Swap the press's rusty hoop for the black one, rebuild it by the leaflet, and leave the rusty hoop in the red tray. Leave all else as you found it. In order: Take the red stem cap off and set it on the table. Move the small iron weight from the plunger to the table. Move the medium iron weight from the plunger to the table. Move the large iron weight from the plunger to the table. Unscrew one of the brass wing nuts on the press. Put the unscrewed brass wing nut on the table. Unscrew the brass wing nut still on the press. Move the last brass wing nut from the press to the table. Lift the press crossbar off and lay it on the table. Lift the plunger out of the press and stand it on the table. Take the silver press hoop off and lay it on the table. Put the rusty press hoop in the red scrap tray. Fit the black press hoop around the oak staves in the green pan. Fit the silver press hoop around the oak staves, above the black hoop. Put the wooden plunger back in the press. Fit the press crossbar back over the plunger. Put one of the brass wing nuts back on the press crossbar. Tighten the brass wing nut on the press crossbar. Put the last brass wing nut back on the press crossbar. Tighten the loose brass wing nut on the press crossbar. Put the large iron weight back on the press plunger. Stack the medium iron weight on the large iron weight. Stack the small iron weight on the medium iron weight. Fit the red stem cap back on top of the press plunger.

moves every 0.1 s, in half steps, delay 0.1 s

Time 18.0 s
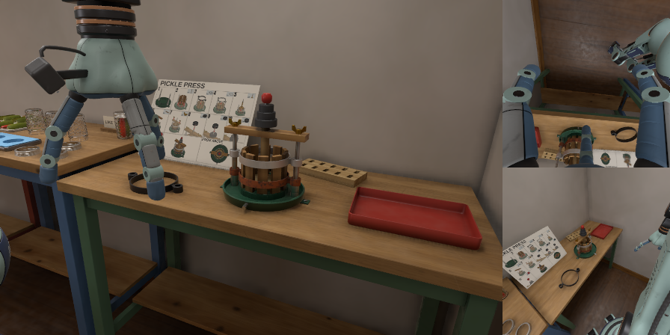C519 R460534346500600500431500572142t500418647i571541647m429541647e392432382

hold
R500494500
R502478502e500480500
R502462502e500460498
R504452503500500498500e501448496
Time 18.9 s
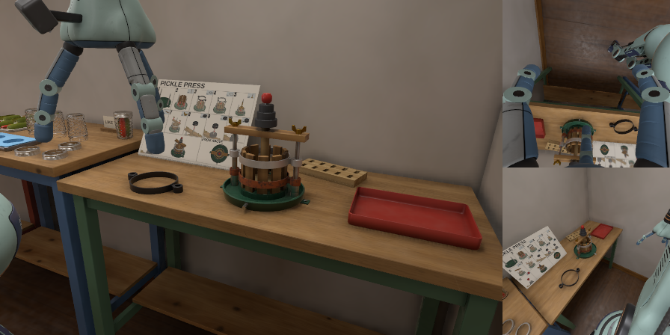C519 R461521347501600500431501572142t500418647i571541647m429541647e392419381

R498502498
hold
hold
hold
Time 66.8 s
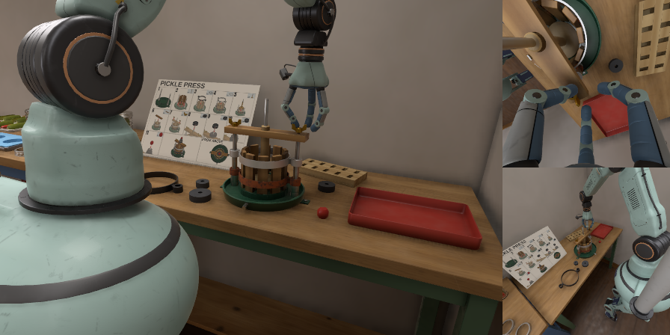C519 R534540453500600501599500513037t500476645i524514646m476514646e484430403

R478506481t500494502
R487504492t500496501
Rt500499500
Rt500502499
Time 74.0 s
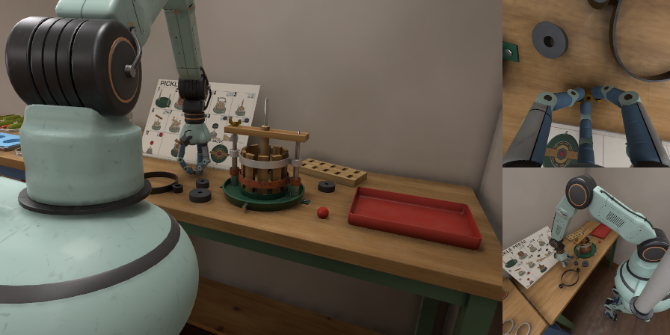C519 R460586491500600500422500563011t500489645i514509644m489505646e456454439

Rt500499500i501501500m499500500
Rt500497500i503502500m497501500
Rt500495500i504503500m496502500
Rt500484501i513509502m486508500
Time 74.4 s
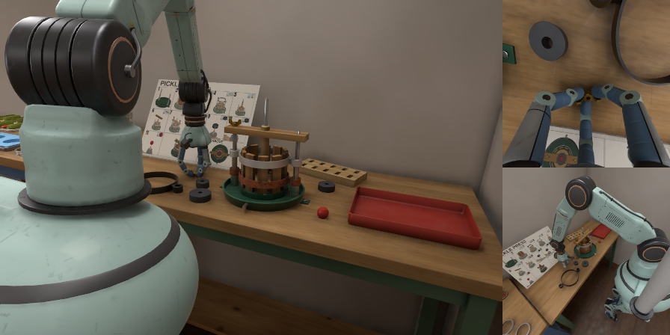C519 R461587490500600501422500563015t500487645i516509644m487506646e456455440

Rt500483501i513508502m485510500
Rt500489501i508504502m485510500
Rt500497501i501500501m490508500
Rm498502501
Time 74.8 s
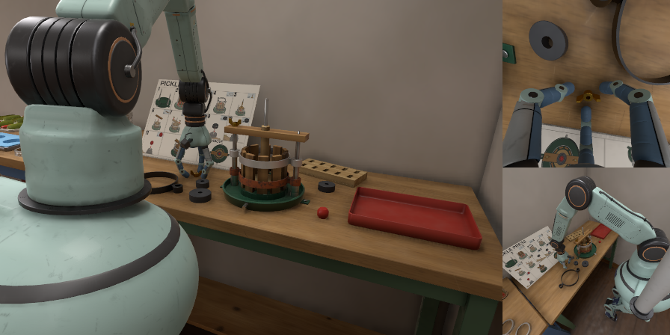C519 R461587490500600501422500563046t500471646i527516646m472516646e456455440

Ri498499501m503498501
Rm503498500
Rm504497500
hold
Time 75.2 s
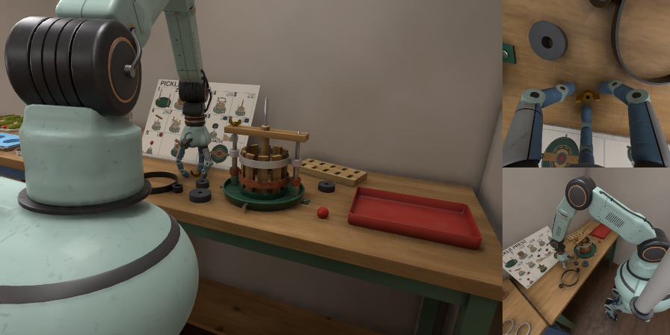C519 R460587490500600501422500563044t500472647i526515647m473516647e456455439

Ri499499500
hold
Ri498498500
Ri498498499
hold
R500500500
R500488500
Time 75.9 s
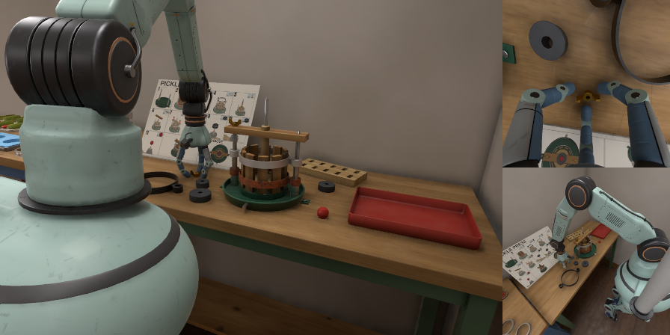C519 R461587490500600501422500563041t500472647i524514646m475515647e456455440

R500472500i500501501
R500456500500502500500
R500442500500508500500
R504424499500536500500
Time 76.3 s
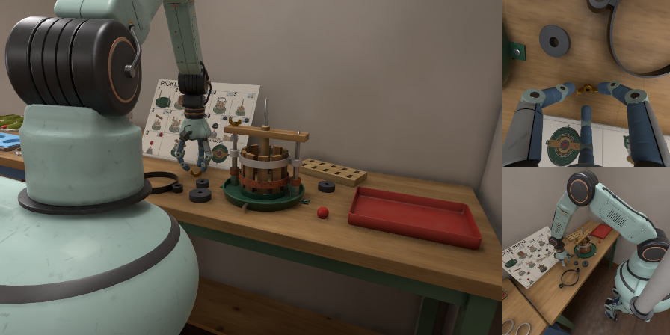C519 R461580490500600501423500564041t500472647i524514647m475514647e456451437

R507408495500566500500
R512408489498584502500
R516416488498592502500
R520426487500596500500
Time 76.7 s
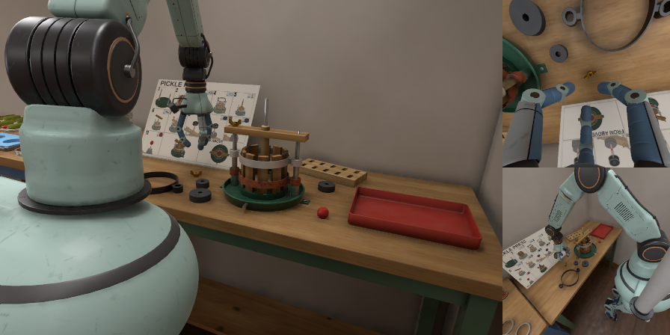C519 R463561489500600500464500593041t500472647i524514647m475514647e456440428

R523432483500596500500
R525436479500596500500
R529440478498596500500
R532444476498598502500
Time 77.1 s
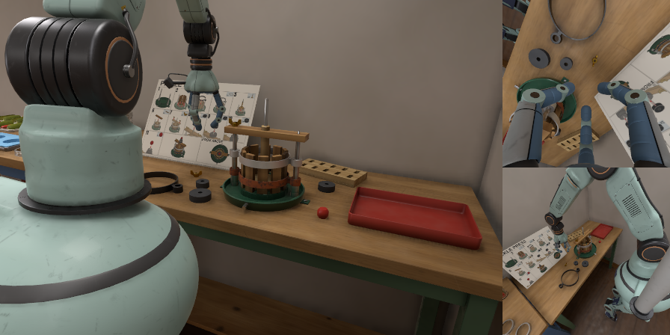C519 R468546485500600501535499594041t500472647i524514647m475514647e457432418

R534448474500596502500
R538450471500596500500
R543452467498596500500
R550458460498596500500i501500500
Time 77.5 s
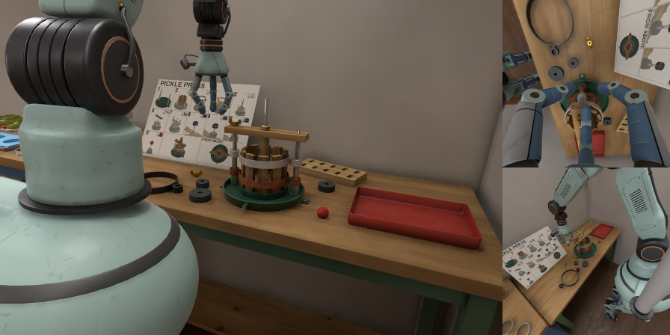C519 R475535479500600501589500546041t500472647i524514647m475514647e459426409

R556468457500592500500
R556488457500582500500
R550510462498568500500
R532526476498550500500
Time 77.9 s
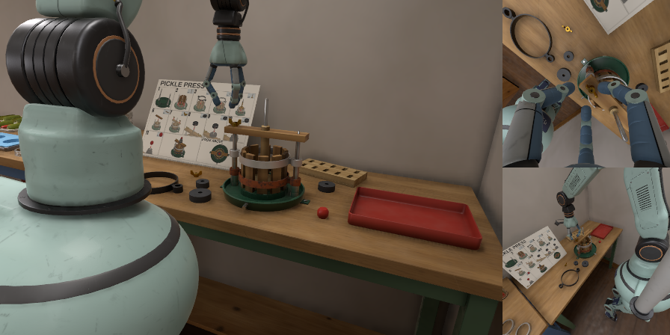C519 R487530470500600501598501482042t500472647i525514647m475514647e461422401

R514532488500530498500
R505522497500514498500
hold
hold
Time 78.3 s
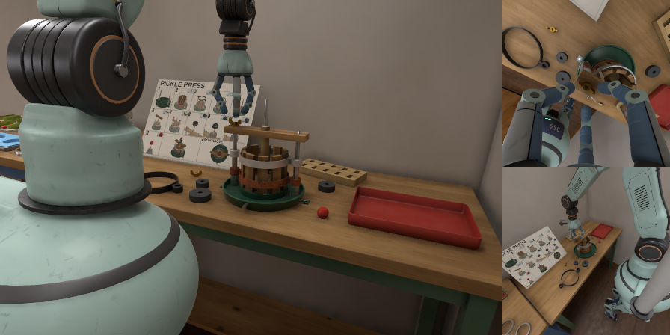C519 R490535467500600501593500463042t500472647i525514647m475514647e463422402

R500498500500500500500
hold
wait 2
R510502487
R522504475
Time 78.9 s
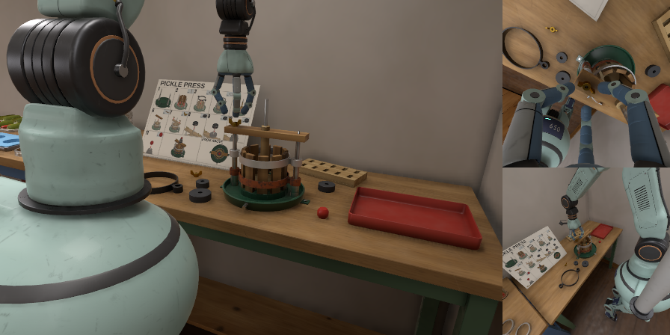C519 R490535467500600500593500463042t500472647i525514647m475514647e463422402

R527506467
R524510469
R515522482
R507532495
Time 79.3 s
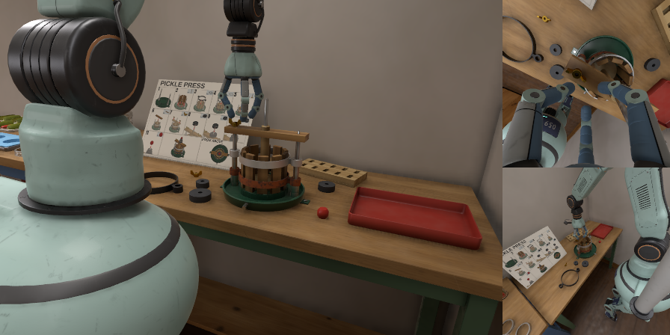C519 R496537460500600501593500463042t500472647i525514647m475514647e465421399

R518526502
R531512506
R532504516
R523502527
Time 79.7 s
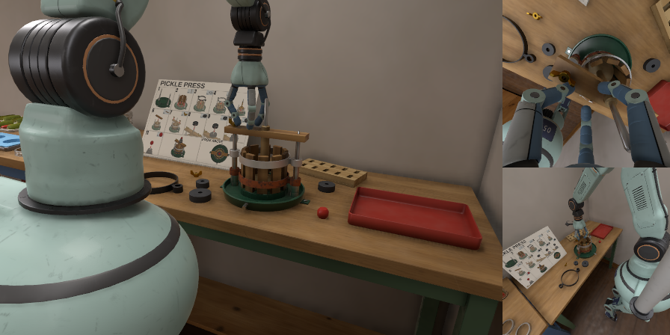C519 R500541461500600500593500463042t500471647i525514647m475514647e468424402

R505500537
R487500539
R470500526
R462500511
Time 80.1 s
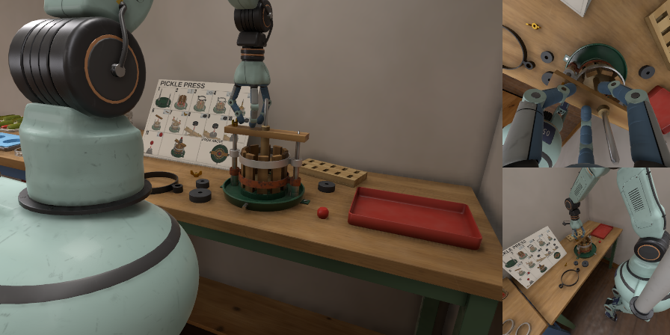C519 R500541468500600500593500463040t500474646i525514647m475514647e469426407

R463500493t500496501
R469500476t500495501
R485500464t500495501
R504500458
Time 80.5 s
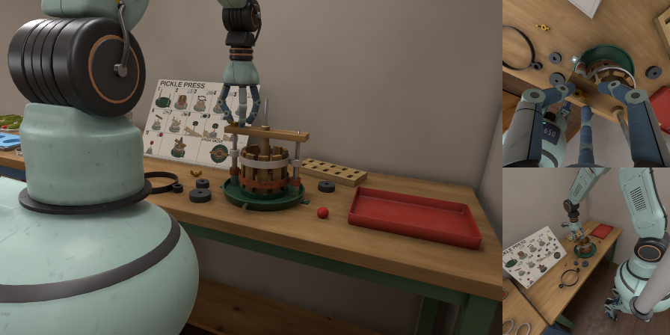C519 R494541466500600501593500463042t500471647i525514647m475514647e466425405

R523500467t500499500
R533500480
R536500499t500504499
R534500517t500507499
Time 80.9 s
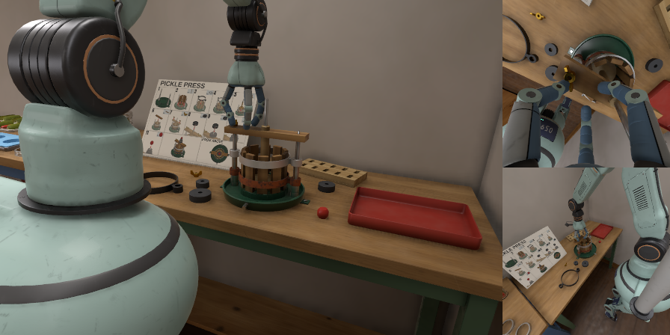C519 R498541460500600501593500463046t500465648i525514647m475514647e467423402

R523500535t500507499
R506500545t500505499
R485500536
R469500522
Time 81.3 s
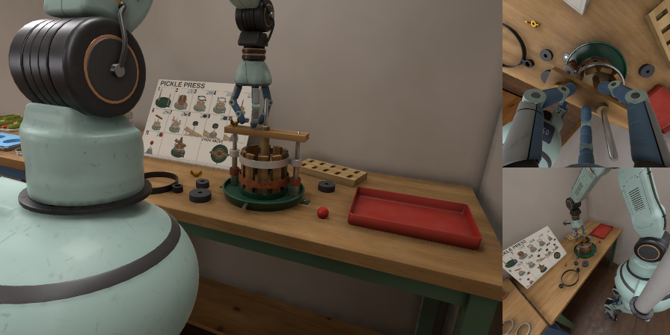C519 R501541467500600500593500463040t500475646i525514647m475514647e469426406

R463500505t500497501
R463500489
R474500472t500495502
R487500460t500494502
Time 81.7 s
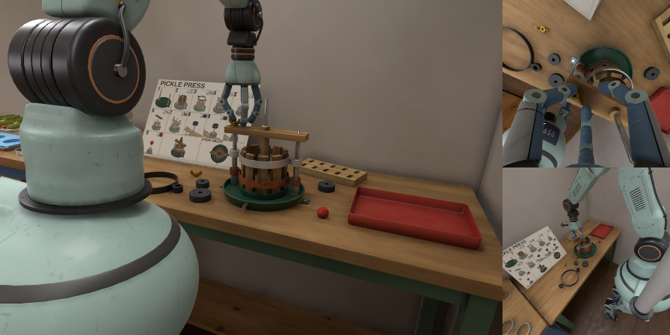C519 R494541468500600501593500463040t500475646i525514647m475514647e466425406

R508502459t500496501
R527500467
R536500485t500502499
R540500503t500505499
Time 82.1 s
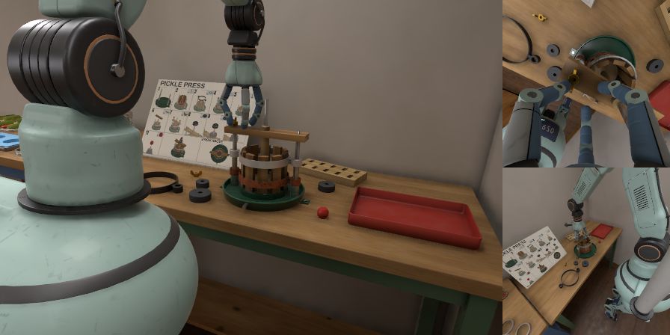C519 R497541461500600501593500463046t500466648i525514647m475514647e466423402

R531500522t500507498
R521500537
R501502540t500504499
R481500534
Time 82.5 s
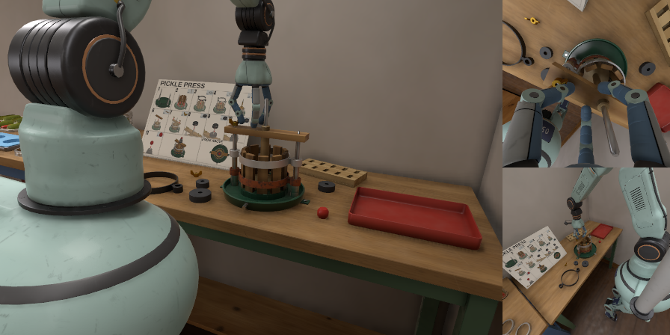C519 R502541465500600500593500463041t500473646i525514647m475514647e469425405

R467500518
R461500503
R466500483t500496501
R476500468t500495502
